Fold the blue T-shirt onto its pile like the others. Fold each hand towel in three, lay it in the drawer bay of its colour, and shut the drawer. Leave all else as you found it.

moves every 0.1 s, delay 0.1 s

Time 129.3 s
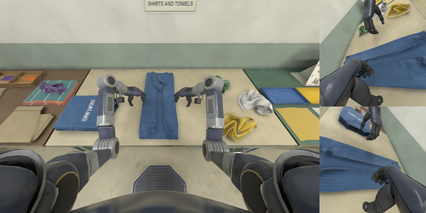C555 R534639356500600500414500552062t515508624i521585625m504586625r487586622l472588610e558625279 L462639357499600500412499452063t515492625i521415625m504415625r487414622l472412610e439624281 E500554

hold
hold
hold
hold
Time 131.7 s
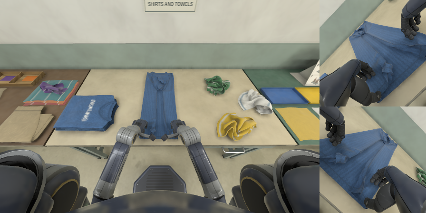C555 R521661317500600500483500599043t515518624i521576625m504576625r487577622l472579609e552630221 L473661318500600500481500402043t515482624i521424625m504424625r487423622l473421609e442630222 E500554

hold
hold
hold
L500500500
hold
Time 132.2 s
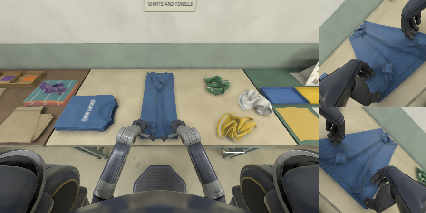C555 R521661317500600500483500598043t515518624i521576625m504576625r487577622l472579609e552630221 L473661318500600500482500402043t515482624i521424625m504424625r487423622l473421609e442630221 E500554

hold
hold
R501510497503501500500 L499509498502500500500
R501519494504501500500 L499517496504500499500
R501514494503501500500 L500513495
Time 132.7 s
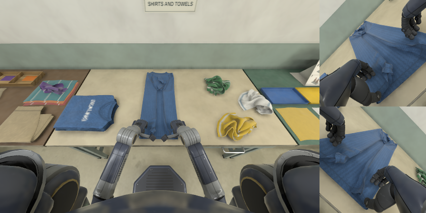C555 R521663317500600501483499599043t515518624i521576625m504576625r487577622l472579609e552629219 L473663318500600501482501402043t515482624i521424625m504424625r487423622l473421609e442629220 E500554

hold
R500501499500500500500
hold
Rt500498500
